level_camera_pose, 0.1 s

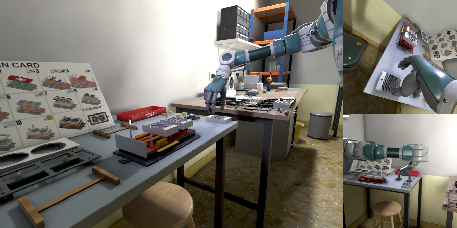R 190 155 774, 0 100 -1, -71 0 -70, 65, tips 15 7 125, 23 87 126, 6 87 125, -10 40 66, -21 39 60. Base. Camera 213, -1 22 98, 100 3 0
R548539444500600499429500430065t500500500i500500500m500500500r500500500l500500500 B500500500

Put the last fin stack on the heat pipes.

R550541446501600500436500423066r500500499
